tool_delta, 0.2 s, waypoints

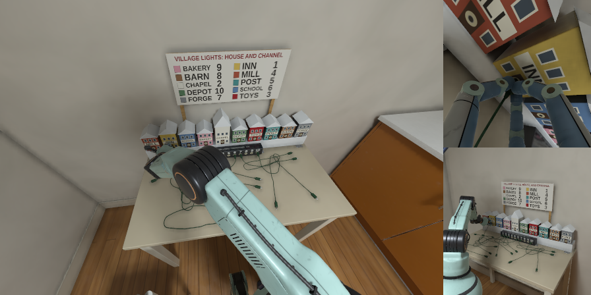R -290 596 590, -11 44 89, 84 -44 32, 1, tips 0 -12 145, 0 0 140, -12 5 146. Base. Camera 1503, 0 71 70, 100 0 0

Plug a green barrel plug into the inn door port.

R501500506500500500511t500521488i486492488m528485479 B500500500
